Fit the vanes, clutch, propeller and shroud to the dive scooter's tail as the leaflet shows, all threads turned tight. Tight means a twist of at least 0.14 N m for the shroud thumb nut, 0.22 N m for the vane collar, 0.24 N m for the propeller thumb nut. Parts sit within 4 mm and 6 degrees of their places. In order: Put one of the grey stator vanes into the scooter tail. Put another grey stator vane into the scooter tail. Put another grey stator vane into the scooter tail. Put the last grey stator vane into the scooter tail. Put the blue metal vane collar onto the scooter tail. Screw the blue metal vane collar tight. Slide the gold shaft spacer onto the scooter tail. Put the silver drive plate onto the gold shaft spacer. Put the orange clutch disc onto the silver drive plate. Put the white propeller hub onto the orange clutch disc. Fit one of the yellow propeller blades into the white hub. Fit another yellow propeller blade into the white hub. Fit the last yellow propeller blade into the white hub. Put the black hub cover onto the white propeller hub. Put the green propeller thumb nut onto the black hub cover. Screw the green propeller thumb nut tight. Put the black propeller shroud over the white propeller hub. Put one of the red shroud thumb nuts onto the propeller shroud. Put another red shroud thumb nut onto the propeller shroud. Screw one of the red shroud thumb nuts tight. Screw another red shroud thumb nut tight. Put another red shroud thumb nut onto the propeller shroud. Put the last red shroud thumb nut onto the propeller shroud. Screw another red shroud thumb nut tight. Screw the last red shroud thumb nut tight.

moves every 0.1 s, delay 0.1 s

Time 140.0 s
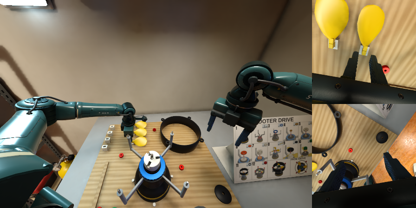C533 R559574312500600501572500431080e613534262 L463631355494600500508500400024e405551318

L500500500
hold
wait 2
L500505500500500500495
L500510500500500500494
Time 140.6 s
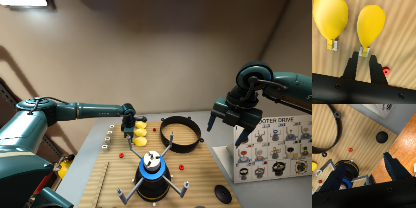C533 R559574312500600501572500431080e613534262 L463632355494600500508500400024e405551318

L500512500
L500511500
L500507499
hold
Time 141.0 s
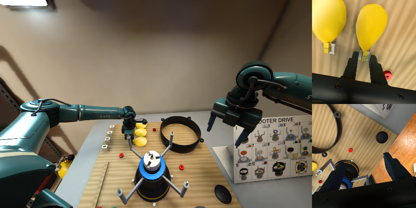C533 R559574312500600501572500431080e613534262 L463636355494600500508500400020e407553318

hold
L500500500500500500482
hold
hold
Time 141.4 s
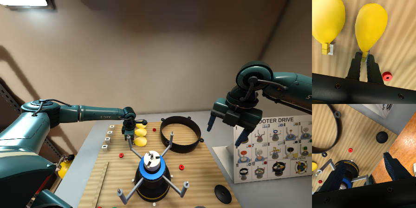C533 R559574312500600501572500431080e613534262 L463637355494600500508500400009e407554318

hold
hold
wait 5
L500488499
L500475499
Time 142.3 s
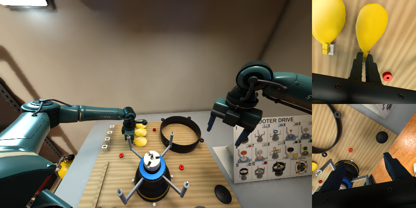C533 R559574312500600500572500431080e613534262 L463636355494600500508500400008e407553318

L501465498
L503460497
L506458492e495483498
L510457486e497483499
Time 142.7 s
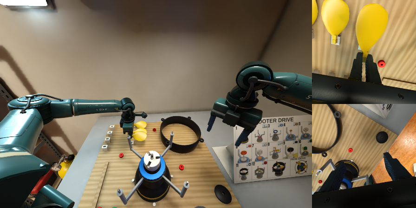C533 R559574312500600500572500431080e613534262 L464621353494600500508501400008e404549317

L515459478499500499500e498487499
L520462472e501488500
L525468465500500499500
L529473460500500499500
